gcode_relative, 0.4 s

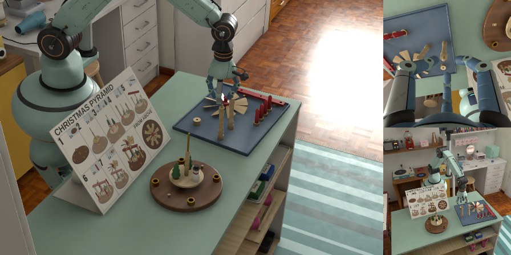R 535 113 188, -1 -1 -100, -72 -69 1, 38, tips 0 -27 146, 23 13 147, -23 14 146. Base. Camera 1080 -1228 1114, -36 73 -59, 90 44 0

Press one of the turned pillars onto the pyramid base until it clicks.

G91 G1 X1.8 Y8.2 Z-7.7 A0.0 B0.0 C0.0 S38.3
